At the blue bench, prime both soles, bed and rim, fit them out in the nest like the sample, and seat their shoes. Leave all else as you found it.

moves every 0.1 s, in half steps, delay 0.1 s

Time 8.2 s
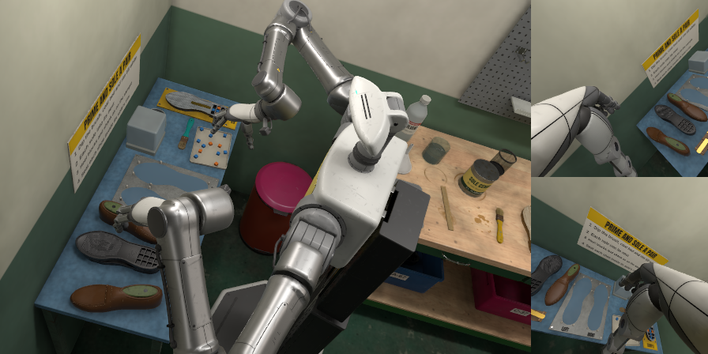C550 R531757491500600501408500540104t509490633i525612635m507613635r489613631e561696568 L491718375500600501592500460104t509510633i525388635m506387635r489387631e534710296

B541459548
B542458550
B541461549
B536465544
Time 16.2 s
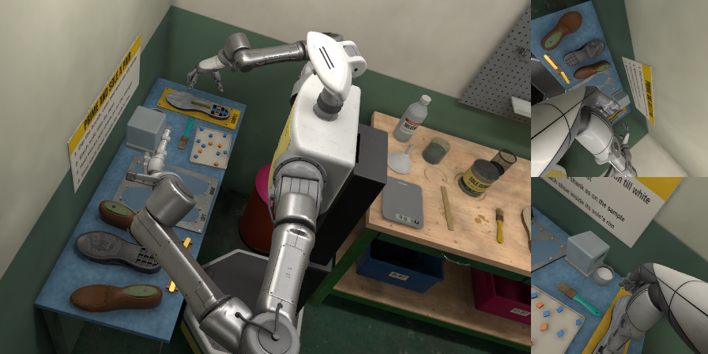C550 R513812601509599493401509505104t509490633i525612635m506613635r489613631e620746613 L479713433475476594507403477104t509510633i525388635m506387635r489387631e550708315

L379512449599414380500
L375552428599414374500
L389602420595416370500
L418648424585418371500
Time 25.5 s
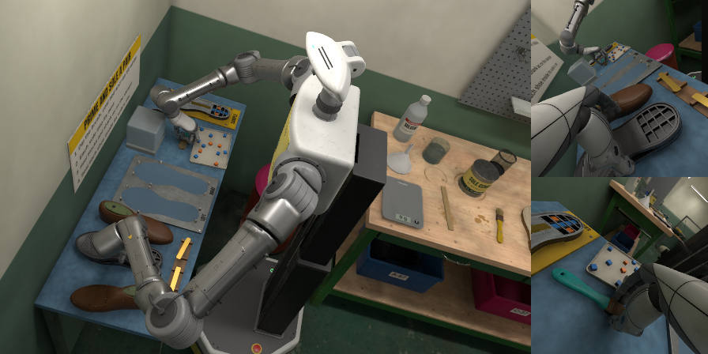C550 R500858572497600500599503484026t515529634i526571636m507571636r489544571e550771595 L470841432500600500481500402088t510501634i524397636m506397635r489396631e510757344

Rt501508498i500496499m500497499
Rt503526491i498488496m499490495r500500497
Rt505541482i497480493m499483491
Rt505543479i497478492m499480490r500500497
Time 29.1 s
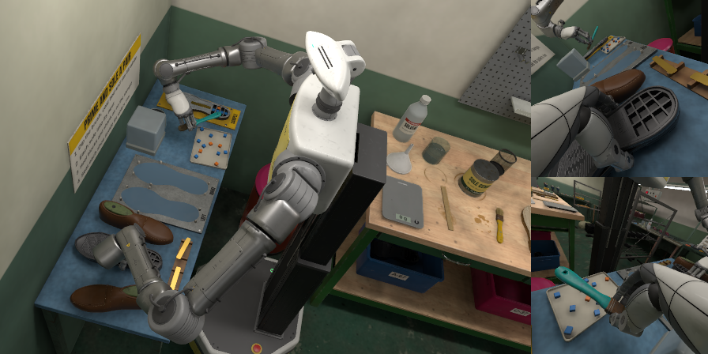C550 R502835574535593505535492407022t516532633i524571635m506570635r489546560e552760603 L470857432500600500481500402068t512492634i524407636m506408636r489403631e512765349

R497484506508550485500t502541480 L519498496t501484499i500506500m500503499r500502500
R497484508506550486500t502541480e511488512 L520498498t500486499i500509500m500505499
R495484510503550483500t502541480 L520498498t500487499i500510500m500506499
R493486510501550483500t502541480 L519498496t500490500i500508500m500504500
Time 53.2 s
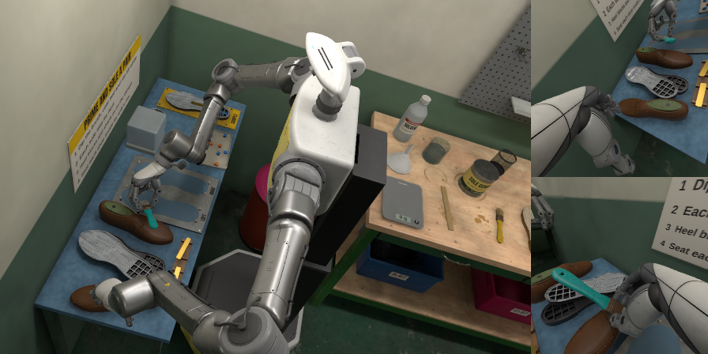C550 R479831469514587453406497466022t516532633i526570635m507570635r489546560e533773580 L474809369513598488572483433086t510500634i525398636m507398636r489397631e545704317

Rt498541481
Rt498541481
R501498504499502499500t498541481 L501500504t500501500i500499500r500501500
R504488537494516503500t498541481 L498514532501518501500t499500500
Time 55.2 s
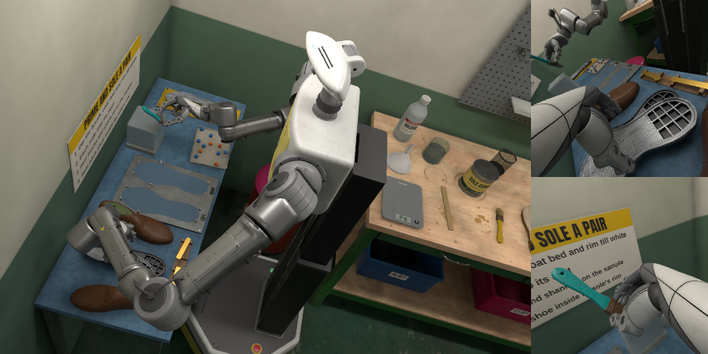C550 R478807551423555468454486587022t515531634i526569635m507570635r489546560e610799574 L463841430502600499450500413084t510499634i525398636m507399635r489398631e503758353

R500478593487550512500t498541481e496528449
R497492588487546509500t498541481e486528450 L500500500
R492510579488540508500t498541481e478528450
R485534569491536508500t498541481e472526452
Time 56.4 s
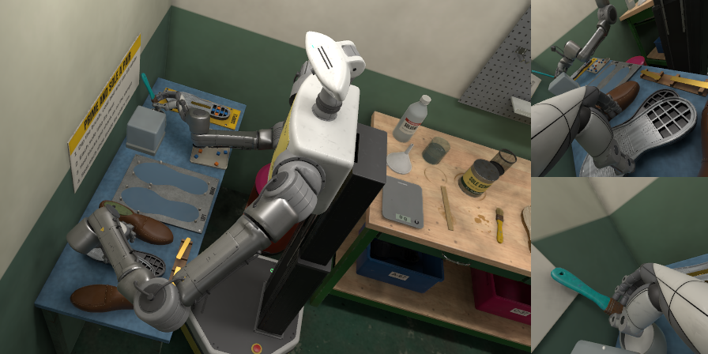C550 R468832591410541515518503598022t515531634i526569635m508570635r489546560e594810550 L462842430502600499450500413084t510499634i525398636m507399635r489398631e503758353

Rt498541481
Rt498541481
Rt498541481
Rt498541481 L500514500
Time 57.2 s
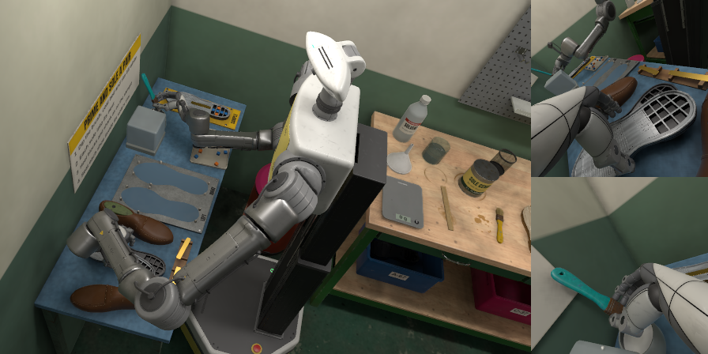C550 R468832591410541516518502598022t515531634i526569635m508570635r489546560e594810550 L462849430502600499450500413084t510499634i525398636m507399635r489398631e503762356

Rt498541481 L503526500
Rt498541481 L503516500
Rt498541481
Rt498541481
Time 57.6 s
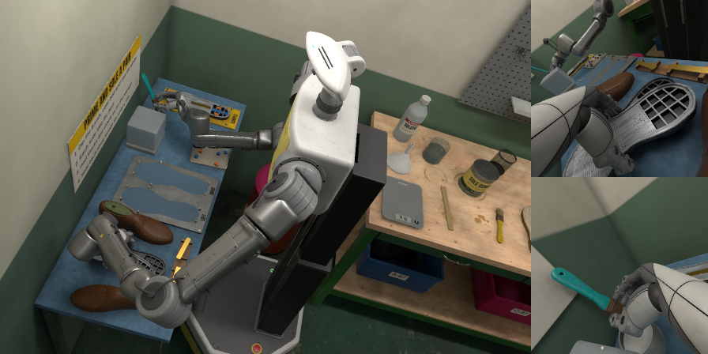C550 R468832591410541516518502598022t515531634i526569635m508570635r489546560e594810550 L462853429502600499450500413084t510499634i525398636m507399635r489398631e503765357

Rt498541481 Li500499500m500501500r500501500
Rt498541481 Lt501497500i500502500m500504500r500504500
Rt498541481 Lt501493500i500506500m500508500r500508500
Rt498541481 Lt502491500i500510500m500510500r500501500
Rt498541481 Lt501494500i500510500m500511500r500498500
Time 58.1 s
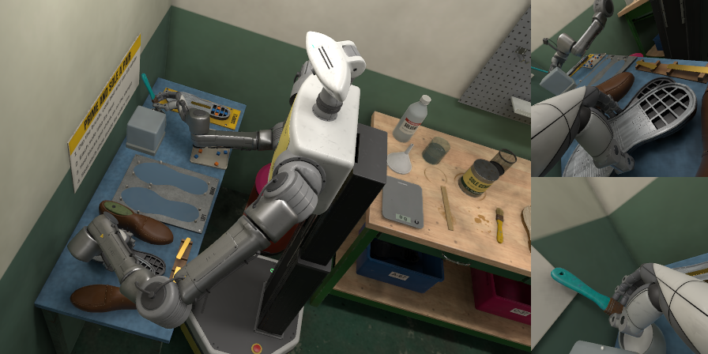C550 R468832591410541516518502598022t515531634i526569635m508570635r489546560e594810550 L462853429502600499450500413073t511495634i525406636m507406636r489401631e503765357

Rt498541481 Lt500502500i500510500m500499500
Rt498541481 Li500510500
Rt498541481 Lt500493500i500499499m500501499r500501500
Rt498541481 Lt501485500i500499499m500504499
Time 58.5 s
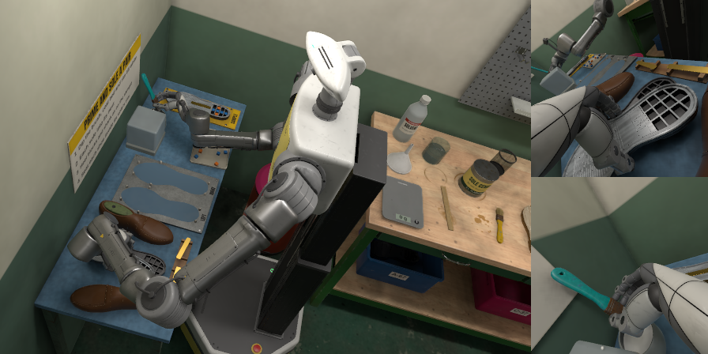C550 R468832591410541516518502598022t515531634i526569635m508570635r489546560e594810550 L462853429502600499450500413073t511498634i525412636m507405635r489399631e503765357

Rt498541481 Lt502479500i499502500m500506500r500502500
Rt498541481 Lt501484500i499506500m500505500r500502500
Rt498541481 L503492503t501486500i499509500m500508500r500503500
Rt498541481 L501482501t500487499m500509499
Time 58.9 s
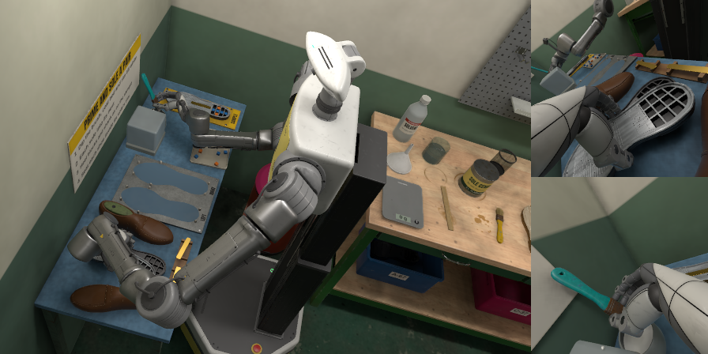C550 R468832591410541516518502598022t515531634i526569635m508570635r489546560e594810550 L462852430502600499450500413068t512492634i525409636m507406636r489401631e503764357

Rt498541481 L501464501t500487499
Rt498541481 L503450500t500486499r500502500
Rt498541481 L503458500t500486499m500506499r500502500
Rt499541481 Lt500487499r500502500
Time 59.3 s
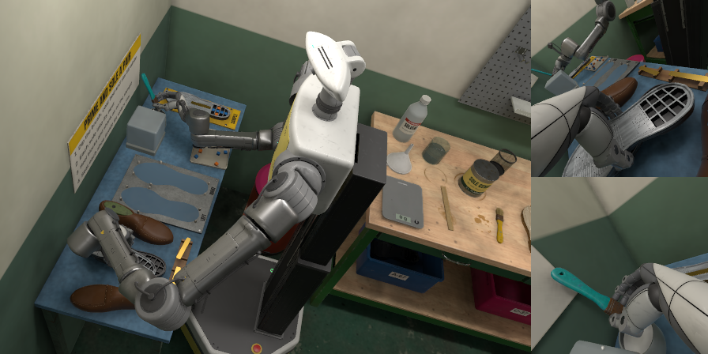C550 R468832591410541516518502598022t515531634i526569635m508570635r489546560e594810550 L462845429502600499450500413066t512491634i525411636m507408635r489403631e503760354

Rt499541481 Lt500487499r500502500
Rt499541481 Lt500485499i500509499m500508499r500502500
Rt499541481 L501494501t500485499r500502500
Rt499541481 L509476522500498500500t500485499r500502500
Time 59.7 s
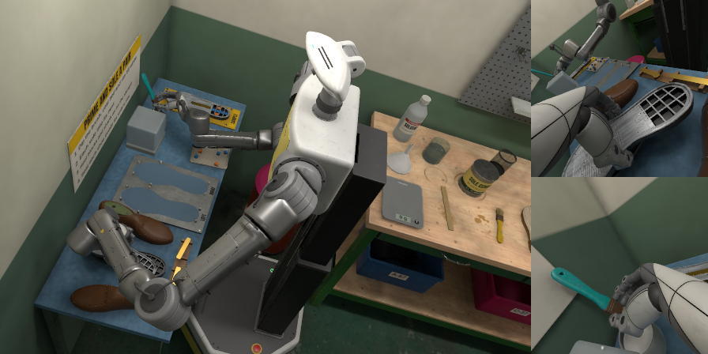C550 R468832591410541516518502598022t515531634i526569635m508570635r489546560e594810550 L462844430502600499450500413063t512490634i525412635m507409635r489404631e503760354

Rt499541481 L518452546500496500500t500485499r500502500
Rt499541481 L524444560500494500500t499485499r500502500
Rt499541481 L525450564500494500500t499485499e483490511
Rt499541481 L525462570501494501500t499486499r500502500e482498519
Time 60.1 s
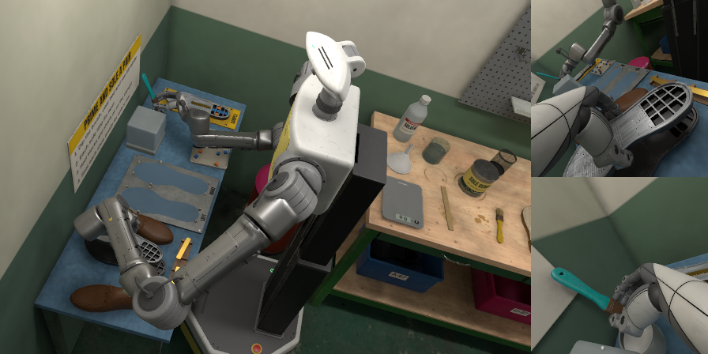C550 R468832591410541516518502598022t515531634i526569635m508570635r489546560e594810550 L467833443502600499454500411061t512489634i525413635m507410635r489406631e501758354

Rt499541481 L526474574503494500500t499486499e485510528
Rt499541481m498481492 L529486577501492499500t499486499e486520535
Rt499541481 L531494580501492501500t499485499i499508500m500507500r500502500e486526541
Rt499541481 L531500583501492501500t499485498
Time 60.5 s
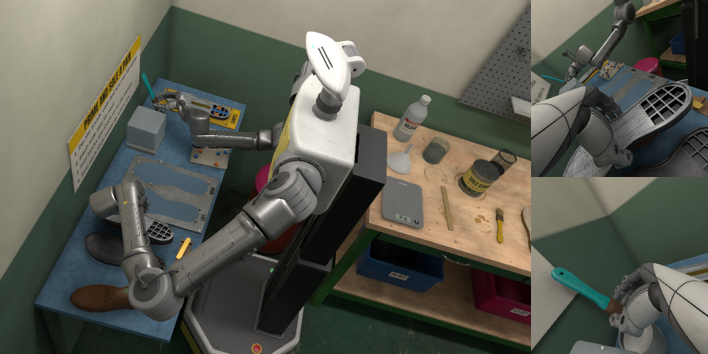C550 R468832591410541516518502598022t515532634i526569635m507570635r489546560e594810550 L472831458502600500459500409060t512489634i525413635m507411635r489407631e498762361

Rt499541481 L531500583503492500500t499485498
Rt499541481 L531504580503492500500t499485498
Rt499541481 L531508580501494501500t498485499
Rt499541481 L530512579501494501500t498485499
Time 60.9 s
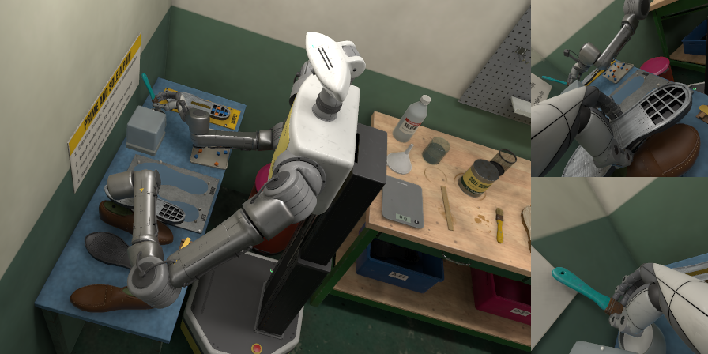C550 R468832591410541516518502598022t515532634i526569635m506570635r489546560e594810550 L479833478502600500464501407059t512488634i525414636m507412636r489407631e496769373

Rt499541481 L530516579501492501500t498485499r500502500
Rt499541481 L529520577501492501500t498485499
Rt499541481 L530522576501492501500t498486499
Rt499541481 L531524577501492501500t498486498m500506499
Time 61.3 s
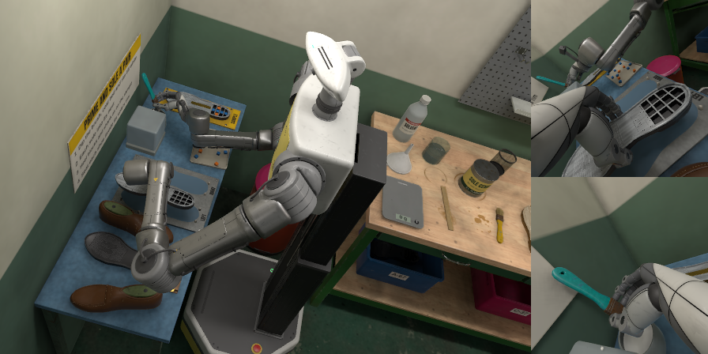C550 R468832591410541516518502598022t515532634i526569635m506570635r489546560e594810550 L485838496502600501470501404058t512488634i525414636m507412636r489408631e497777386

Rt499541481 L529524577501492501500t497486498
Rt499541481 L529522577501492501500t497486498
Rt498541481 L529522577501494501500t497486499
Rt498541481 L527524573501494501500t497486499
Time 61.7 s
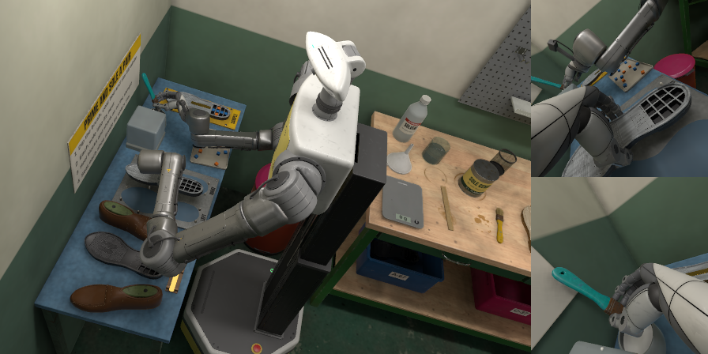C550 R468832591410541516518502598022t515532634i526569635m506570635r489546560e594810550 L490843511502600501475501403058t512487634i525414636m507412636r489408631e500784402

Rt498541481 L526526566503494503500t497486499
Rt498541481 L518532543504494502500t497486498
Rt498541481 L509538516t496486498
Rt498541481 L503536500t496486498
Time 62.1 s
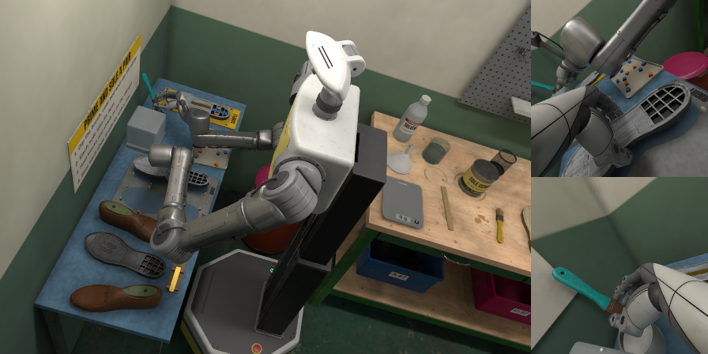C550 R468832592410541516518502598022t515532634i526569635m506570635r489546560e594810550 L494851521501600502479502402058t512487634i525414636m507412636r489408631e505789411

Rt498541481 L500530497t497488499i500506499m500505499
Rt498541481 L500518497t499495500i500503500m500502500
Rt498541481 Lt500501500i500499500m500499500r500499500
Rt498541481
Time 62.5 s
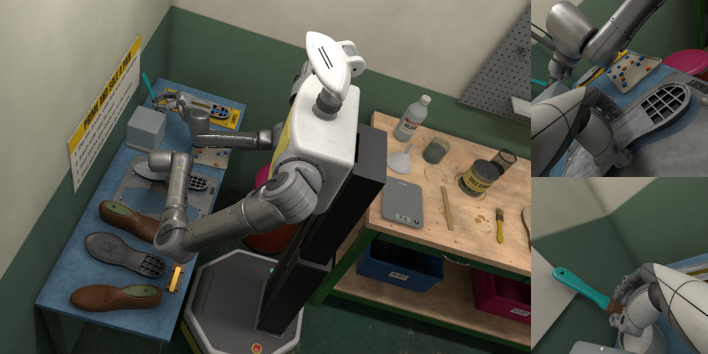C550 R468832591410541515518502598022t515532634i526569635m506570635r489546560e594810550 L494855521501600503479503402060t512489634i525414636m507411636r489408631e506790412

Rt498541481 Li500499500m500499500r500498500
Rt498541481 Lt500501500i500499500m500499500
Rt498541481 Lt500501500i500497500m500498500r500497500
Rt498541481 Lt499505500i500492500m500494500r500494500
Rt498541481 Lt499509500i500490500m500491500r500491500
Rt498541481 Li500491500m500492500r500492500
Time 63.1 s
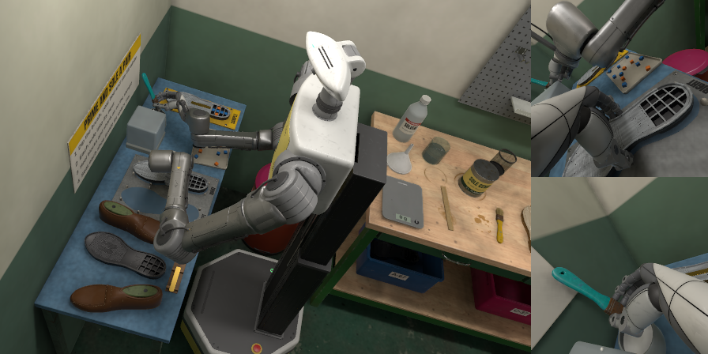C550 R468832591410541515518502598022t515532634i526569635m506570635r489546560e594810550 L494855521501600503479503402073t511495634i525405636m507405636r489401631e506790412

Rt498541481 Lt499504500r500496500
Rt498541481 Lr500501500
Rt498541481 L503496497t500499500
Rt498541481 L503478497r500502500
Rt498541481 L501456499
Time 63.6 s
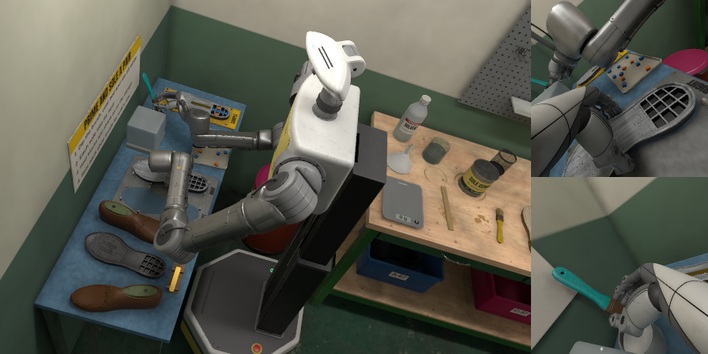C550 R468832591410541515518502598022t515532634i526569635m506570635r489546560e594810550 L494854521501600503479503402082t511498634i525400636m507400636r489399631e506790412

Rt498541481 L501444499r500501500
Rt498541481 L501444499
Rt498541481 L501460499
Rt498541481
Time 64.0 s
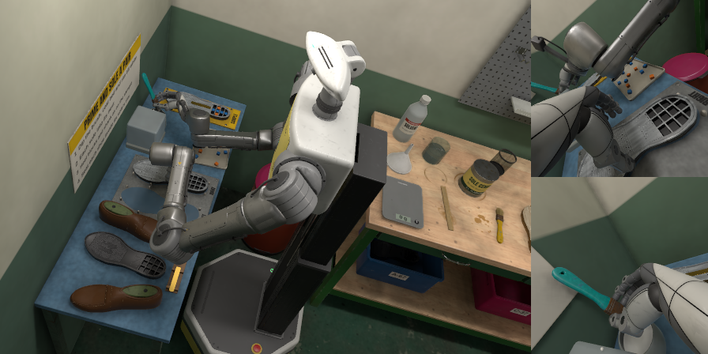C550 R468832591410541515518502598022t515532634i526569635m506570635r489546560e594810550 L494843521501600503479503402081t511498634i525400636m507400636r489399631e503787410

Rt498541481
Rt498541481
Rt498541481
Rt498541481
Rt498541481
Rt498541481 L502498496
Rt498541481
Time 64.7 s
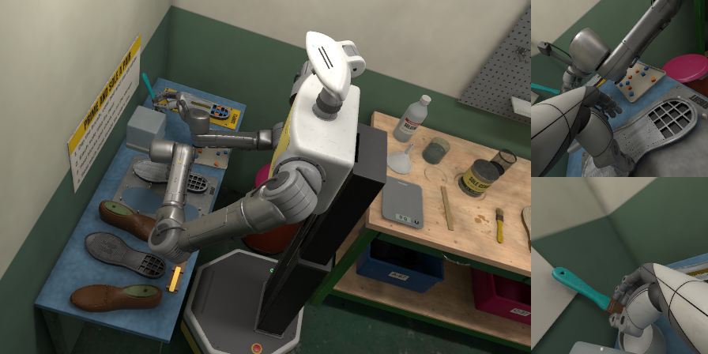C550 R468832591410541515518502598022t515532634i526569635m506570635r489546560e594810550 L494842521501600503479503402081t511498634i525400636m507400636r489400631e503787410

Rt498541481
Rt498541481
Rt498541481
R501502499t498541481 L499494482499498501500
R503516497t497541481 L495486445497490500500
R504528496501500499500t497541481e496504479 L490480411496482498500
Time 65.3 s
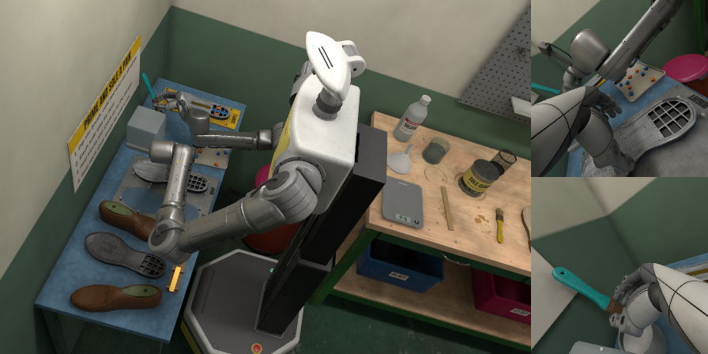C550 R468834592410541516518502598022t515532634i526569635m506570635r489546560e594810550 L493841516501600501482502402081t511498634i525400636m507400636r489400631e503787405

R507534493503498497500t497541481e495506472 L489478398496480498500
R507534493t497541481 L489476398496480498500
R507536496t497541481 L489476401496480498500
R507530499501500499500t497541481 L488478402496482498500
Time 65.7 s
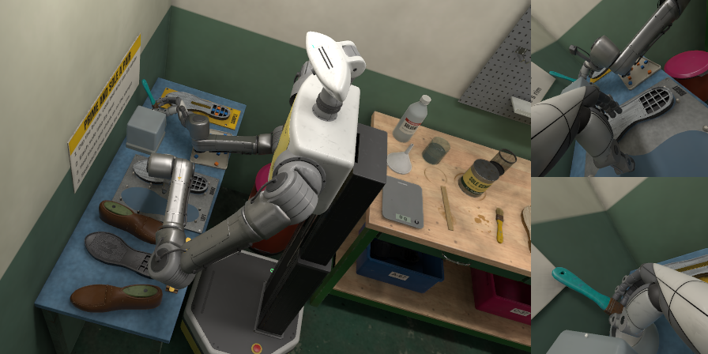C550 R469842591410541515517501599022t515531634i526569635m506570635r489546560e594811546 L490836494501600499497499400081t511498634i525400636m507400636r489400631e507787384

R506514500t497541481 L489478401496482498500
R500490500t497541481 L489478401496480498500
R494460500t497541481 L489478401494480497500
R494438497500498500500t497541481 L489478401494480497500
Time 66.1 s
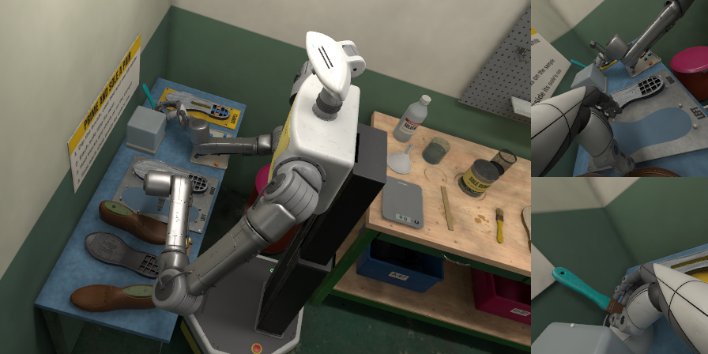C550 R469840591411542515517500599022t515531634i526569635m506570635r489546560e594811545 L488831472503600497512497401081t511498634i525400636m507400636r489400631e513782365

R504430493500496500500t497541481 L489476401496482498500
R520430484501492499500t497541481e527498508 L489476401494482500500
R542430469506488497500t497541481e553494513 L490478402494480500500
R558432457506484497500t497541481e570490514 L492478404496480498500
